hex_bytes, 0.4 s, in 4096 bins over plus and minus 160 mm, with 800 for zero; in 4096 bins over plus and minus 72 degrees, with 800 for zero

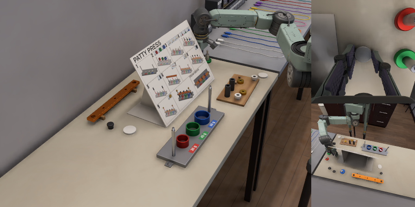R 167 874 1597, -6 100 4, 54 0 84, 35. Base. Camera 1756, -2 56 83, 100 4 0

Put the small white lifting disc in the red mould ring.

60B86C5E5800800800BAB800800800
